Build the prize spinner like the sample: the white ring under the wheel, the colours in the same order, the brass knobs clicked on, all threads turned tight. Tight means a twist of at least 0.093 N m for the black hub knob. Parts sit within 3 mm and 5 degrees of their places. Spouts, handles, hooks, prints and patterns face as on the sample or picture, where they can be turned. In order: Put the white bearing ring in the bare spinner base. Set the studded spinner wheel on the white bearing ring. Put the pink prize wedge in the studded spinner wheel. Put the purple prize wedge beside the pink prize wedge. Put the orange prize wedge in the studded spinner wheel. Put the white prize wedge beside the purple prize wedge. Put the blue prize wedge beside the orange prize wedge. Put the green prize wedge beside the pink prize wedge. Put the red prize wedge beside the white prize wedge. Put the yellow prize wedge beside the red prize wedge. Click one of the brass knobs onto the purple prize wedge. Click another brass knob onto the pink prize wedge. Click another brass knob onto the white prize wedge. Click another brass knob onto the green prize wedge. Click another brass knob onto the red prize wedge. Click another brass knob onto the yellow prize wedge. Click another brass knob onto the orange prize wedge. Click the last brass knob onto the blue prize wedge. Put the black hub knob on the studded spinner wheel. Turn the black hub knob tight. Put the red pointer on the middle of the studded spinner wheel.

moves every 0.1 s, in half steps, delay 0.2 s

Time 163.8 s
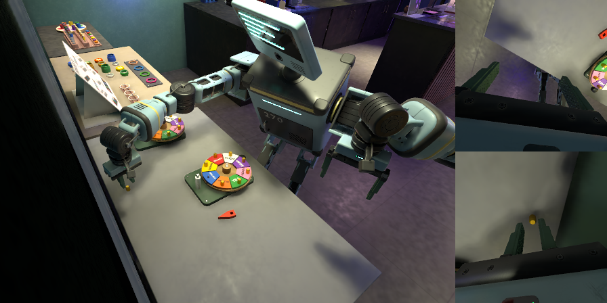C541 R415676403491599508437500422027e462620464 L581622359501600501420500560110e651598373

hold
R500506500
R499514502503500499500
R499526502
R503532499
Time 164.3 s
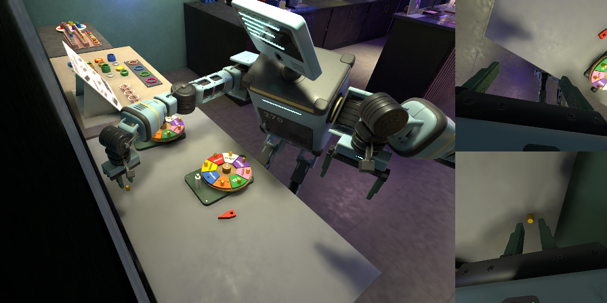C541 R415677403491599508437500422027e463621463 L581622359501600501420500560110e651598373

R500526500
R500518500499500502480
R500510500
R498504499500500500500
hold
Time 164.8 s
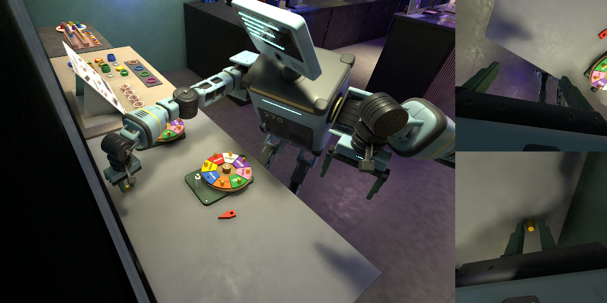C541 R415683403490599508437501422015e463624463 L581622359501600501420500560110e651598373

R500502500
hold
hold
R502492501
R506480502
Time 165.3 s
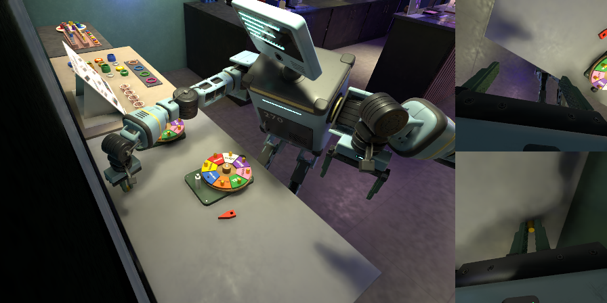C541 R415683403490599508437501422014e464624462 L581622360501600501420500560110e651598373

R520466503500498500500
R535462504501496498500
R549460506499494497500
R567466508501490498500
R581470511500488500500
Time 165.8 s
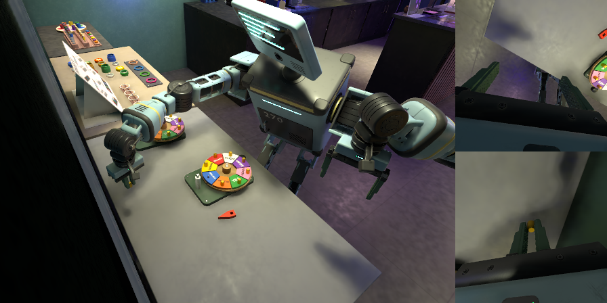C541 R420676404490599508439501421014e456618471 L581622360501600501420500560110e651598373

R591470513500488500500
R596468512501488498500
R598466511501486498500
R600466512501486498500
R598466511501488498500e503472503 Le502500501
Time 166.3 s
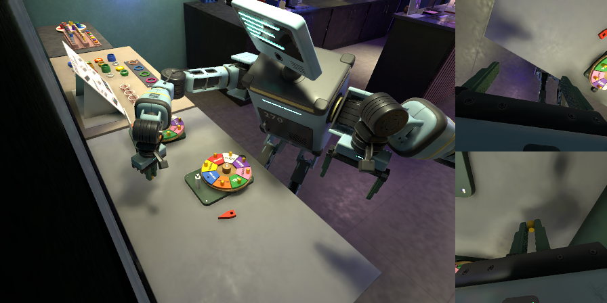C541 R443667407489599507448500414014e450612481 L581622360501600501420500560110e651598373

R596468510501488498500
R600466512500486500500
R598470511500486500500
R598482511500486500500
R595502510503488499500
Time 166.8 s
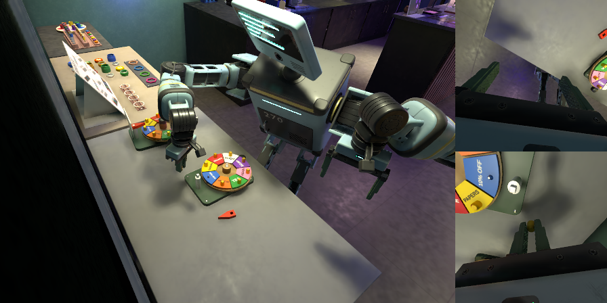C541 R470658410488599505459500409014e452605480 L581622359501600501420500560110e651598373

R567532508501492498500
R541558505500494500500
R520554503
R510534502
R504516501
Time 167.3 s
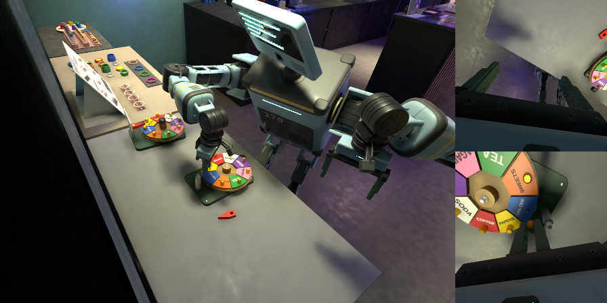C541 R488665412488599505467500405014e454609475 L581622359501600501420500560110e651598373

hold
hold
R499506497
R501512498
R500514500
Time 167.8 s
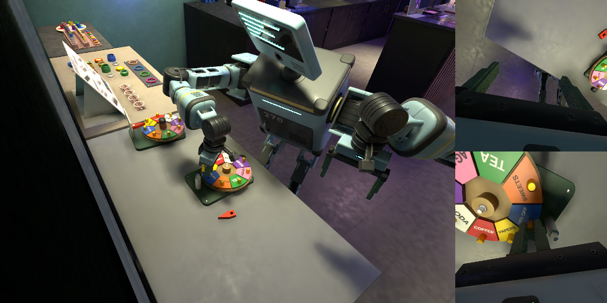C541 R489668412488599504467500405014e454610475 L581622359501600501420500560110e651598373

R500514500498498499500e500498500
R500516500e500500500
R500518500
R500520500
R498524499
